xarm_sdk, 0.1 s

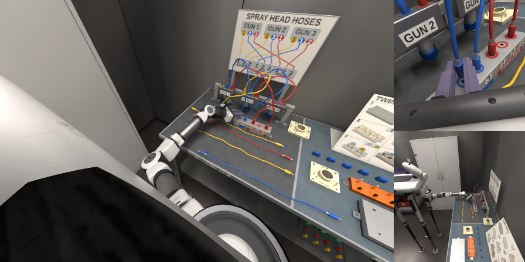R 880 145 84, 73 -62 -28, -64 -77 0, 13. Base. Camera 236 42 595, 56 36 -75, 53 -85 0
arm.set_servo_cartesian([880.2, 144.8, 83.5, 179.1, -73.7, -39.2])
arm.set_gripper_position(104)
base.move(0.0, 0.0, 0.0)

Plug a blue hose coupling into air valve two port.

arm.set_servo_cartesian([880.5, 146.2, 74.5, 179.1, -73.7, -39.2])
arm.set_gripper_position(2)
base.move(0.0, 0.1, 0.0)
